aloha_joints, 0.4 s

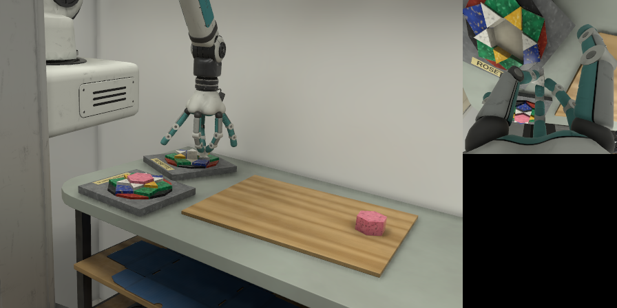R joints -2 54 86 0 40 144, 660 19 87, 0 0 -100, -79 -61 1, 14, tips 0 -15 146, 89 -29 145, 10 12 146, -9 12 147, -100 -32 140. Torso joints 842. Base. Camera -445 -509 416, 89 36 -27, 39 -92 7
[-0.033, 0.946, 1.496, -0.006, 0.700, 2.522, 0.09, 0.000, -0.015, 0.146, 0.089, -0.029, 0.145, 0.010, 0.012, 0.146, -0.009, 0.012, 0.147, -0.100, -0.032, 0.140, 0.842, 0.000, 0.000, 0.000]

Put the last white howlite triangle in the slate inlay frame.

[-0.104, 1.034, 1.349, -0.004, 0.760, 2.778, 0.00, 0.000, -0.004, 0.140, 0.089, -0.028, 0.145, 0.002, 0.003, 0.140, -0.002, 0.004, 0.140, -0.100, -0.032, 0.140, 0.842, 0.000, 0.000, 0.000]
